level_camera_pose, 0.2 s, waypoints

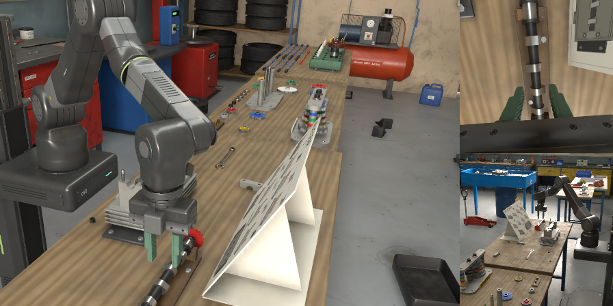R -95 489 639, 0 100 0, 96 0 -28, 38. Base. Camera 1400, 2 40 92, 100 -5 0
R476622410500600500596500472038 B500500500

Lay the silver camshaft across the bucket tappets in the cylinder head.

R476625410505600499596495472038
